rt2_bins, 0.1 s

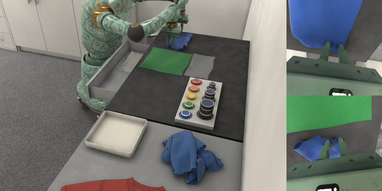R 568 -133 793, 0 -1 -100, -100 -1 0, 25. L 571 69 793, 0 0 -100, -100 0 0, 25. Base. Camera 917 -1603 1553, -27 75 -61, 94 34 0

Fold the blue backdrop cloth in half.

0 128 128 128 128 128 128 221 128 128 128 128 128 128 220 128 128 128
